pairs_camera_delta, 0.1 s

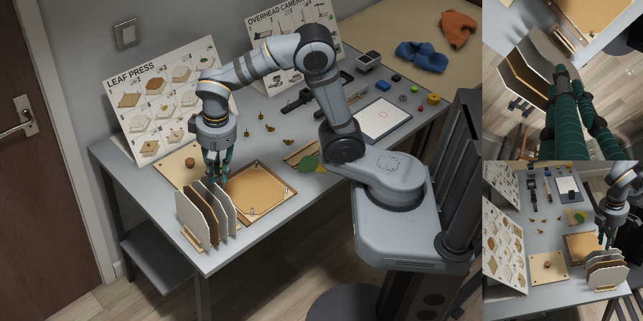R -62 40 1432, -1 71 71, 79 -43 44, 26. Base. Camera 2057, 1 -71 -71

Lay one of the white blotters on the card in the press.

position x=+1 y=+0 z=+0 rotation rx=-0.2 ry=-0.2 rz=+0.2 | base forward=+0 left=+0 turn_left=+0.0
